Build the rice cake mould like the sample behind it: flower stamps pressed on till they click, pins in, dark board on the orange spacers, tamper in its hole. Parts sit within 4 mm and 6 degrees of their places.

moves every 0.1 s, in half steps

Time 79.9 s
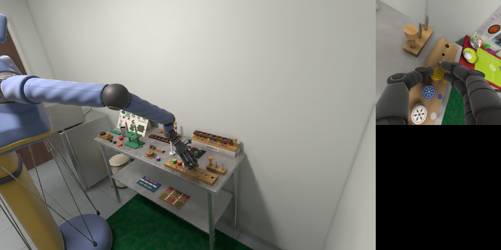C525 R492693507559573465474475407018t500477676i515514676m485522678e412561459

R502512500
R502514502500496500500
R504516500
R504516500
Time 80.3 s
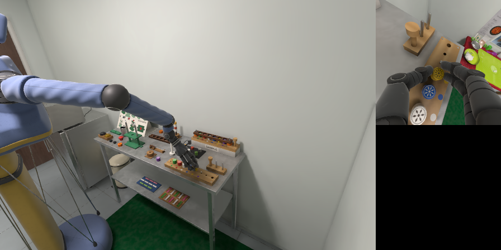C525 R492695507559573466476475406018t500477676i515514676m485522678e411562459

R504516500
R502516500
hold
hold
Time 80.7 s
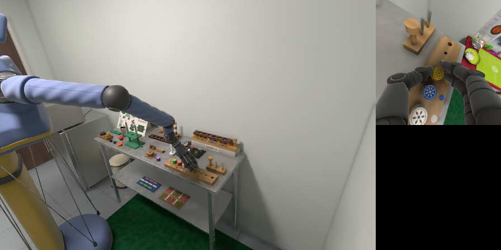C525 R492697507560573466476475406018t500477676i515514676m485522678e411563459

hold
R504514500t500510496i500498499m500488496
R504524502t500520492i500490496m500480493
R504530502t500530485i500482492m500472488
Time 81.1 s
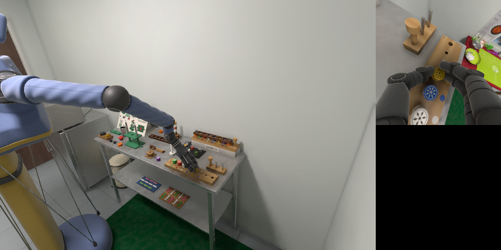C525 R493698508560572466476475406013t500481675i515509674m485524678e411563460

R502534500t500528487m500470488
R502540498t500526487i500491496
R500544496i500497499
R500542494
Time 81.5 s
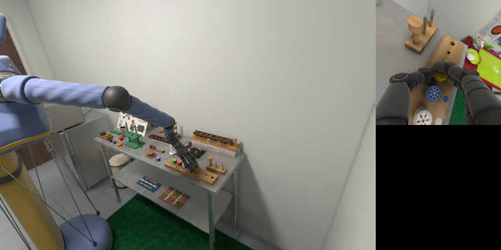C525 R493699509560572465476475406005t500486672i515498669m485528678e412565463

hold
hold
R497528490t500517492i500502502m500469490
R497518490t500512495i500506503m500473492
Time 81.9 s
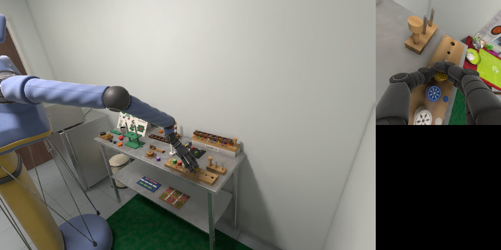C525 R493699509560572465476475406005t500486672i515498669m485528678e412565463

R497508488t500507498i500510505m500478495
R497498488t500504499i500512506m500481496
R497496490t500503499i500512505m500483496
R499498492t500504499i500506503m500488497
